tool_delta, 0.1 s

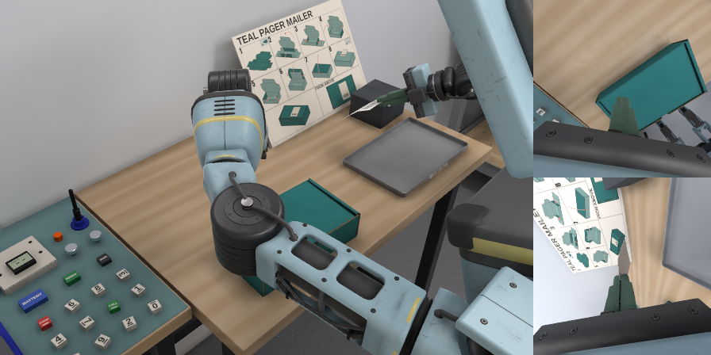R 283 653 1128, -79 49 37, 37 86 -34, 0. L -44 663 835, 8 100 6, 99 -7 -14, 0. Base. Camera 824, 0 62 79, 100 -1 0

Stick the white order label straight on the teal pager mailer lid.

R451503506496501503499 L500500500
